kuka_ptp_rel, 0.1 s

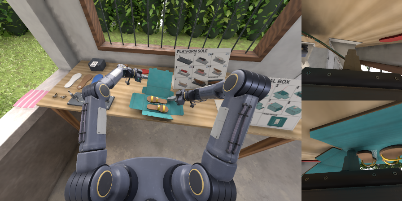R joints 4 45 -14 94 64 49 49, 564 -141 19, 32 74 -60, -92 39 -1, 0. L joints 0 71 3 37 40 60 88, 736 17 80, 26 -83 -50, 95 30 0, 0. Torso joints 405. Base. Head 0 51. Camera 48 0 634, 63 0 -77, 0 -100 0

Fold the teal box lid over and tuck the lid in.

R: GRIP(0.1)
L: PTP_REL {A1 -0.62, A2 -2.06, A3 -0.21, A4 1.07, A5 -0.81, A6 2.10, A7 0.66}
L: GRIP(0.5)
